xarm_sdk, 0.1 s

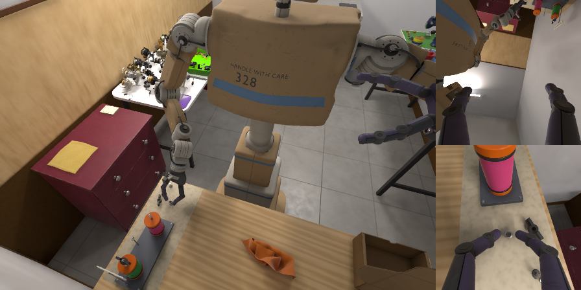R 351 -286 33, 54 -10 -83, -18 -98 0, 24, tips 0 -21 146, 0 20 146. L 303 208 622, 1 -98 -21, 98 6 -21, 126, tips 0 75 146, 0 -74 147. Base. Camera 699 65 886, -62 -23 -75, -33 94 -2
right.set_servo_cartesian([350.7, -286.4, 32.8, 179.7, -33.6, -9.9])
right.set_gripper_position(163)
right.move_thumb(0.0, -21.0, 146.2)
right.move_index(0.0, 19.8, 146.5)
left.set_servo_cartesian([302.7, 208.2, 622.4, -134.7, 72.5, 137.4])
left.set_gripper_position(850)
left.move_thumb(0.0, 74.6, 146.0)
left.move_index(0.0, -74.1, 146.5)
base.move(0.0, 0.0, 0.0)

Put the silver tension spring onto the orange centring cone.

right.set_servo_cartesian([350.6, -286.0, 19.8, 179.8, -33.7, -9.9])
right.set_gripper_position(165)
right.move_thumb(0.0, -20.6, 145.9)
right.move_index(0.0, 20.2, 146.0)
left.set_servo_cartesian([302.8, 208.2, 622.4, -135.0, 72.5, 137.1])
